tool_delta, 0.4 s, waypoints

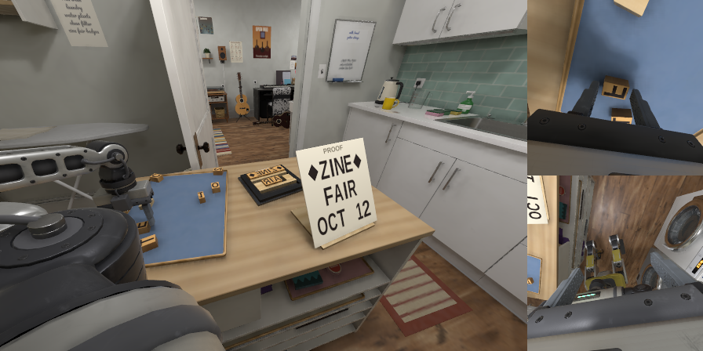R 299 -16 -21, 0 100 0, 71 0 -71, 110. L -354 378 353, 2 100 -7, 94 0 35, 52. Base. Head 45 32. Camera 414, 0 52 85, 100 0 0

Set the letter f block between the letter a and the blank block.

R500500500 L500500501500500502481 E496498
